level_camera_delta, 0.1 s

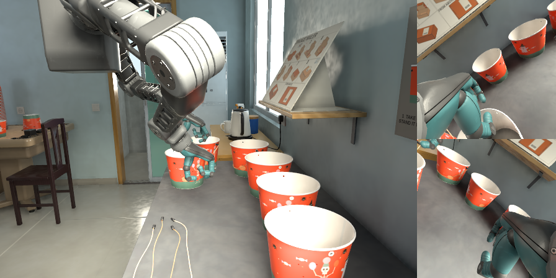R -32 317 829, 1 100 1, 93 -1 37, 12, tips 17 28 106, 17 66 108, 7 43 74, -10 40 66. L -57 261 1108, 1 100 0, -100 1 2, 12, tips 17 -28 106, 17 -66 108, 7 -44 74, -10 -40 66. Base. Camera 453, -1 21 98, 100 2 0

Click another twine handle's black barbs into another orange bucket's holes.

R447534492500492500501t500500500i500500500m500501499r500500500 L500501500500500500501t500500500i500500500m500500500r500500500 B500500500
